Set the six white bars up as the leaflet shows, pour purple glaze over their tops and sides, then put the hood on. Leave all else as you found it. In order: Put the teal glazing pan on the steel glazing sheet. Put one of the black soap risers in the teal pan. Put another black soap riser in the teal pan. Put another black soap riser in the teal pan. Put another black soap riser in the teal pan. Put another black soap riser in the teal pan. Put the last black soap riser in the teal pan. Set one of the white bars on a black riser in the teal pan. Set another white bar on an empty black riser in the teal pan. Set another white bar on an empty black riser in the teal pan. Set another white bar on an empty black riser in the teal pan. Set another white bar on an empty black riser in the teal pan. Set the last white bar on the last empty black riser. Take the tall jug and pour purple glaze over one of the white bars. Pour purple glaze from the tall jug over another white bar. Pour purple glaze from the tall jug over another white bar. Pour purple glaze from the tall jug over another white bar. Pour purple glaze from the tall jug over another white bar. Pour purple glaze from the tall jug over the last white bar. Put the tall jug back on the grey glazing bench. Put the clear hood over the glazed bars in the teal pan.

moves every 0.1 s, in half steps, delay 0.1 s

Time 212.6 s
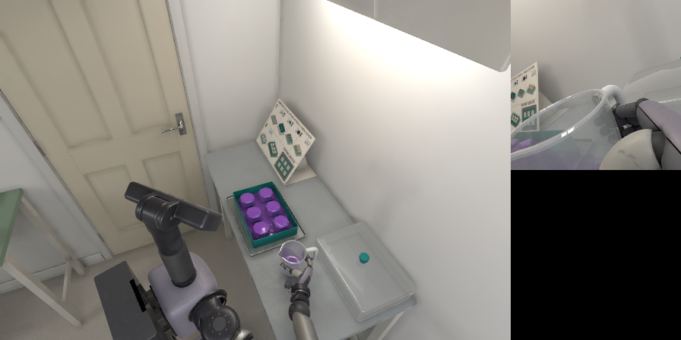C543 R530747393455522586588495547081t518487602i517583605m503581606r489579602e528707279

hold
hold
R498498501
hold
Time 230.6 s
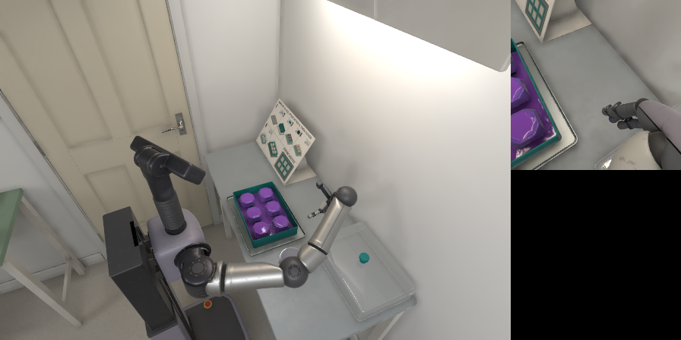C543 R551719427433575498555551566081t513477596i517601598m503602598r489603595e522701359

hold
hold
hold
hold
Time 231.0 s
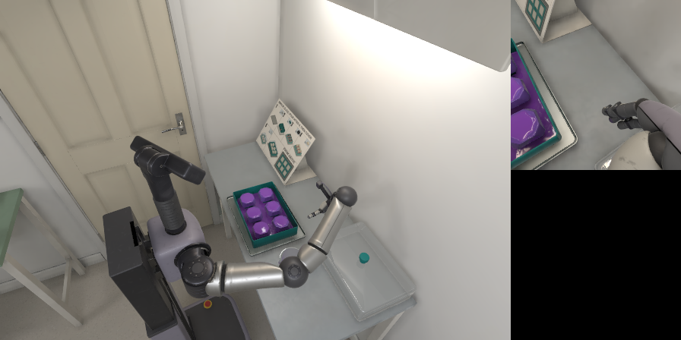C543 R551719427433575498555551566081t513477596i517601598m503602598r489603595e522701359

hold
hold
hold
hold
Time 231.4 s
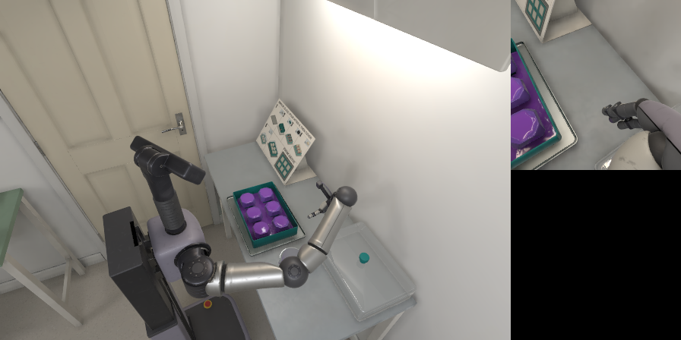C543 R551719427433575498555551566081t513477596i517601598m503602598r489603595e522701359

hold
hold
R519498484499502489500
R545496463499504479500
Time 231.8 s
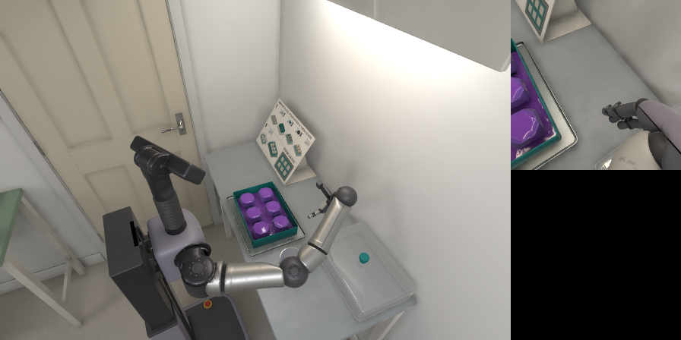C543 R551719427433575498555551566081t513477596i517601598m503602598r489603595e522701359

R572494442499504465500
R590494428498506459500
R600496422498506454500e497490461
R603498418499506452500e495498456
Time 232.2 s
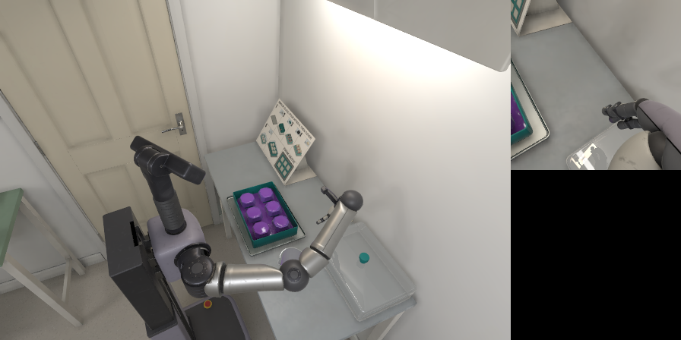C543 R562719419446584500564541565081t513477596i517601598m503602598r489603595e522699354

R603504418498506450500e494504454
R602512416498508450500e496506453
R599526420497508451500e494516454
R591542426497508451500e491528449
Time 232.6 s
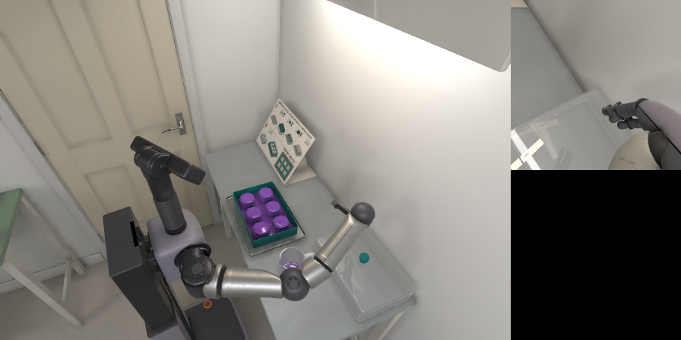C543 R580720406471596501575522562081t513477596i517601598m503602598r489603595e521699347

R568556443497506457500e490534447
R543560464499504465500
R518544482498502477500
R506524493
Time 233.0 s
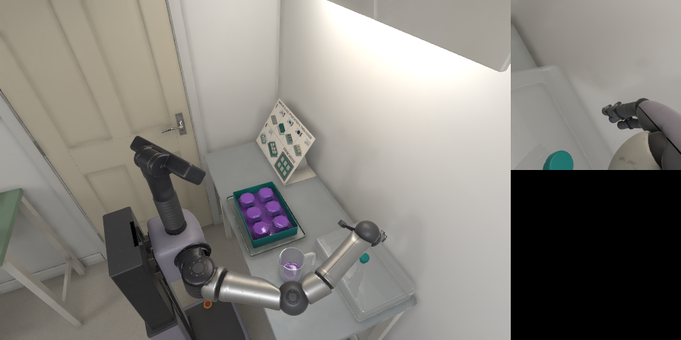C543 R593727396493600501580506559081t513477596i517601598m503602598r489603595e520703339

hold
hold
hold
hold
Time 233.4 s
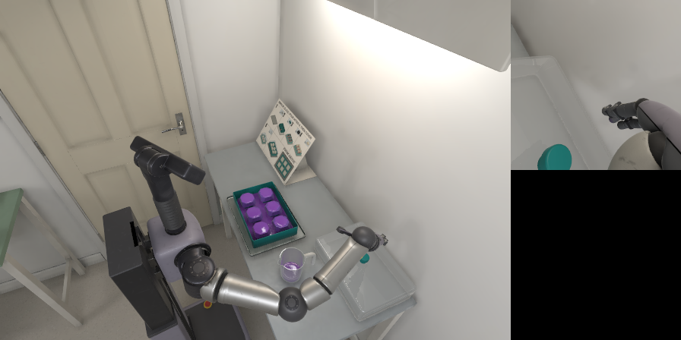C543 R595731395500600500581500559081t513477596i517601598m503602598r489603595e519705337

hold
hold
Ri500503498
Rt500501501i501501499r500499500
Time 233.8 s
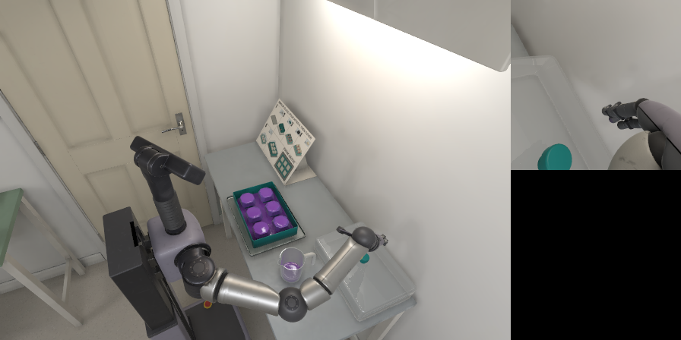C543 R595732394500600500581500559081t513477596i517601598m503602598r489603595e519705337

Rt500504503i501497502m501497502r500483505
Rt501508505i502492504m502492504r500450497
Rt503510506i502490505m502489506r501437476
Rt501509505m501490506r502450461
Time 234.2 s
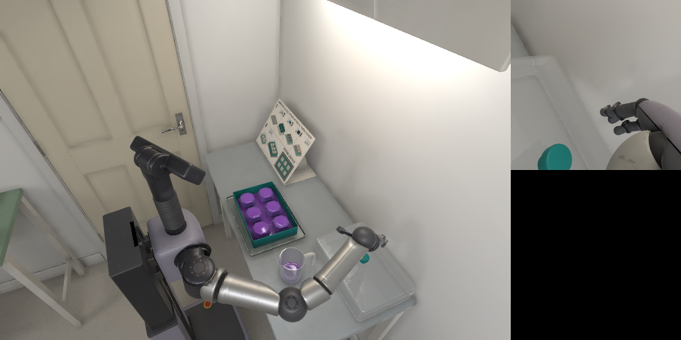C543 R595731394500600500581500559081t512479598i518599600m503601599r489593598e519705337

Rt499506503r502477466
hold
Rm500499500
R496500502t500504501i500496501m500497500r500500495
